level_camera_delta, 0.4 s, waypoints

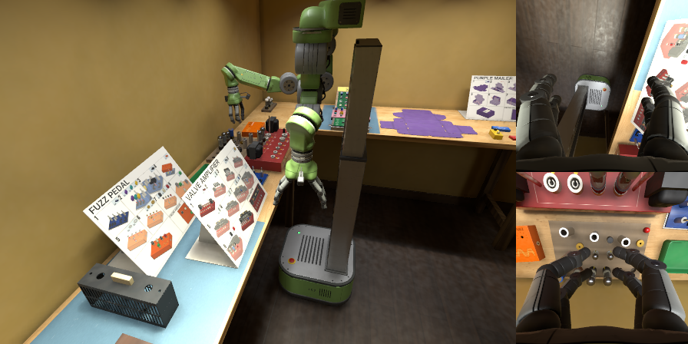R -134 518 1440, 9 100 -4, -25 -2 -97, 31, tips 18 -24 147, 18 24 147, -18 24 147, -18 -24 147. L 109 519 682, 0 100 0, -98 0 18, 126, tips 18 74 147, 18 -74 147, -18 -74 147, -18 74 147. Base. Camera 722, -2 51 86, 100 4 0

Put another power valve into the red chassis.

R419567562503465509501t500500500i500501500m500500500r500500500 L500500500 B500500500
